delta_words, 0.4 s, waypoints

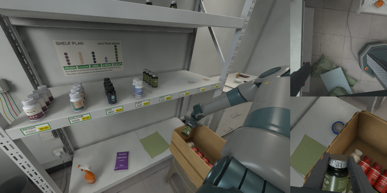R 363 610 658, 10 88 46, 80 21 -57, 42. L -711 0 -101, 0 100 0, 76 0 64, 128. Base. Head -40 28. Camera 1105, 0 46 89, 100 0 0

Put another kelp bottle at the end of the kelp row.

R left 52 up 138 away 13 tipaway 17 ccw 24 tipleft 3 close 10 L right 0 tipaway 0 B500500500
